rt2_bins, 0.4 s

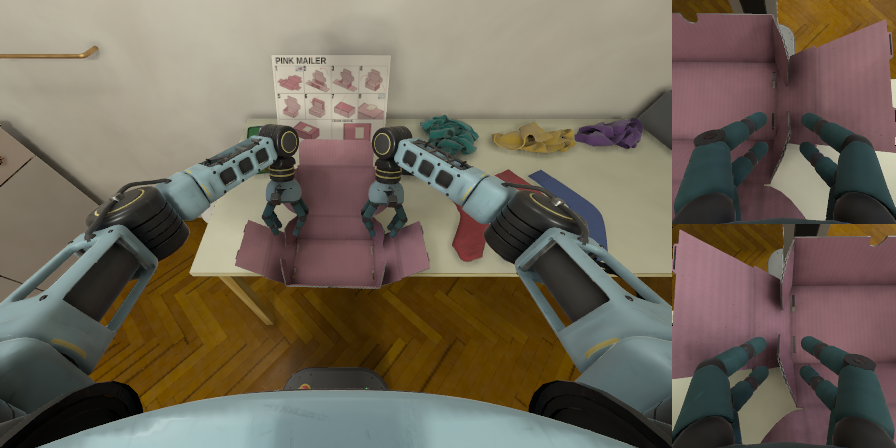R 485 -122 863, -44 1 -90, 3 100 0, 35, tips 18 -26 131, 19 26 131, -19 26 131, -19 -26 131. L 491 129 864, -44 1 -90, 3 100 0, 35, tips 18 26 131, 19 -25 131, -19 -26 131, -19 26 131. Base. Head 0 54. Camera 128 0 1389, 58 0 -82, 0 -100 0

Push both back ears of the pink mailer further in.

0 129 131 116 128 129 128 203 128 133 128 128 122 128 128 122 128 128 135 128 129 126 116 126 126 128 205 128 121 128 128 135 128 128 135 128 128 122 128 128 128 128 128 128
